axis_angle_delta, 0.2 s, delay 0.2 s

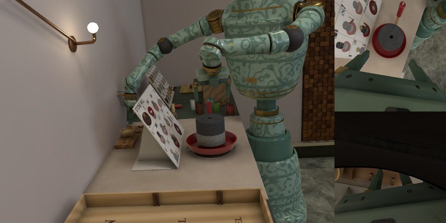R 480 -561 56, 15 -9 -98, -49 -87 0, 42. L 528 42 271, -30 -29 -91, -70 71 1, 110. Base. Camera 1510 770 603, -67 -68 -30, -68 72 -10

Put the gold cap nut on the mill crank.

right position: 0.2 0.0 -3.4; rotation: -0.34 -0.68 -0.65 0.1
left position: 0.0 0.0 0.0
base: 0.0 0.0 0.0
